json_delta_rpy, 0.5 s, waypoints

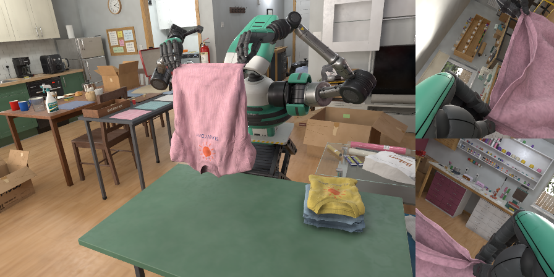R 473 -167 516, 43 31 -85, 85 18 49, 0, tips 13 36 125, 17 50 125, 5 49 126, -13 47 122, -28 49 109. L 477 96 517, 61 -17 -77, -38 80 -47, 0, tips 14 -41 125, 19 -54 127, 4 -47 126, -13 -47 121, -27 -49 109. Base. Camera 1428 480 628, -82 -47 -34, -47 88 -9

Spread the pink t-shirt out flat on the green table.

{"right": {"position": {"x": -87.9, "y": -1.6, "z": -16.6}, "rotation": {"roll": -6.9, "pitch": 0.3, "yaw": 13.3}, "thumb": {"thumb_x": 4.1, "thumb_y": 25.1, "thumb_z": -9.7}, "index": {"index_x": 2.2, "index_y": -14.2, "index_z": -5.7}, "middle": {"middle_x": -0.2, "middle_y": -6.7, "middle_z": -3.6}, "ring": {"ring_x": 0.0, "ring_y": 0.5, "ring_z": 0.0}, "little": {"little_x": 0.2, "little_y": -0.1, "little_z": -0.1}}, "left": {"position": {"x": -87.5, "y": 1.4, "z": -16.1}, "rotation": {"roll": -2.8, "pitch": 6.8, "yaw": -4.0}, "thumb": {"thumb_x": 4.2, "thumb_y": -25.8, "thumb_z": -11.1}, "index": {"index_x": -0.1, "index_y": 15.9, "index_z": -6.1}, "middle": {"middle_x": 1.1, "middle_y": 7.1, "middle_z": -4.0}, "ring": {"ring_x": 0.0, "ring_y": -0.2, "ring_z": 0.4}, "little": {"little_x": 0.1, "little_y": -0.2, "little_z": 0.0}}, "base": {"forward": -0.1, "left": -0.1, "turn_left": 0.0}}
